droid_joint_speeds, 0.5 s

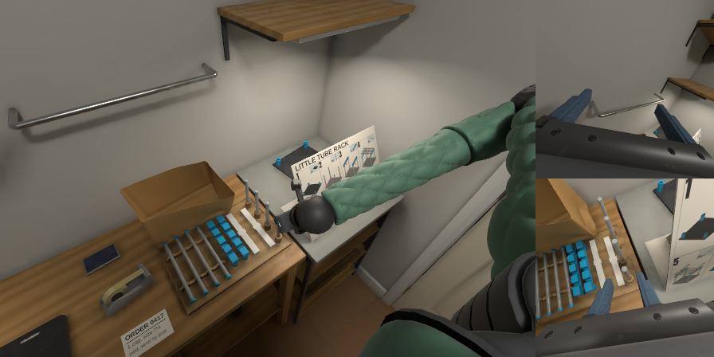R joints 85 63 -125 141 16 -66 95, 538 -247 181, 59 6 -80, 11 -99 0, 40. L joints 58 91 -43 143 35 -32 -110, 620 333 679, 91 -40 -7, -39 -92 6, 110. Torso joints 849. Base. Head -22 45. Camera 135 -28 811, 66 -26 -71, -37 -93 0

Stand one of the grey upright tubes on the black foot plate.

[-0.17, -0.04, 0.13, -0.13, -0.02, 0.03, -0.03, 0.64, 0.00, 0.00, 0.00, 0.00, 0.00, 0.00, 0.00, 0.00, 0.000, 0.000, 0.000, 0.000, 0.00, 0.00]
